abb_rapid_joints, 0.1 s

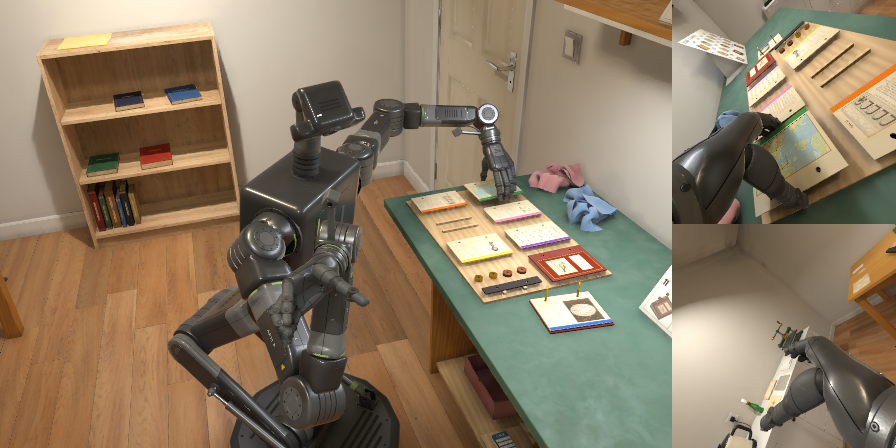R joints 60 33 -3 137 128 113 -84, 380 -479 391, 78 -62 4, -62 -78 0, 96, tips 15 -12 123, 21 106 124, 4 106 125, -13 107 122, -28 104 102. L joints 93 102 -89 72 131 -78 -82, 321 630 36, 1 -1 -100, -69 72 -1, 96, tips 16 13 122, 21 -110 122, 4 -110 123, -13 -108 121, -28 -103 103. Torso joints 180. Base. Camera 758 -1066 955, -44 74 -51, 88 48 -6
T_ROB_R: MoveAbsJ [60.4,32.7,-2.8,137.0,127.6,112.9,-84.1], vmax, fine, tool0;
T_ROB_R: g_MoveTo 96.0;
T_ROB_R: Set_thumb [14.9,-12.0,123.1];
T_ROB_R: Set_index [21.1,105.7,124.2];
T_ROB_R: Set_middle [3.9,106.2,125.3];
T_ROB_R: Set_ring [-12.6,106.7,121.6];
T_ROB_R: Set_little [-28.1,104.4,102.2];
T_ROB_L: MoveAbsJ [93.0,102.3,-89.4,72.2,130.6,-77.8,-82.5], vmax, fine, tool0;
T_ROB_L: g_MoveTo 96.0;
T_ROB_L: Set_thumb [15.8,13.5,121.8];
T_ROB_L: Set_index [20.9,-109.9,121.8];
T_ROB_L: Set_middle [4.0,-109.6,123.4];
T_ROB_L: Set_ring [-12.7,-108.1,121.4];
T_ROB_L: Set_little [-27.7,-103.4,102.7];
Set_torso [179.7];
Set_base [0.0,0.0,0.0];

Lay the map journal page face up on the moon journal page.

T_ROB_L: Set_thumb [13.8,12.5,121.8];
T_ROB_L: Set_index [20.9,-108.0,122.5];
T_ROB_L: Set_middle [3.9,-109.8,122.9];
T_ROB_L: Set_ring [-12.6,-105.7,122.1];
T_ROB_L: Set_little [-27.6,-103.6,103.1];
